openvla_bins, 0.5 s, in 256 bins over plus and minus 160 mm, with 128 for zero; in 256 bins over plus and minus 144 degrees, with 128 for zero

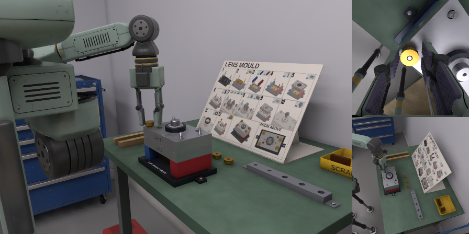R -74 6 831, 4 97 24, 97 2 -24, 34. Base. Camera 1188, -4 -97 -24

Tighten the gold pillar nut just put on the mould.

128 128 128 126 84 117 1 128 128 128
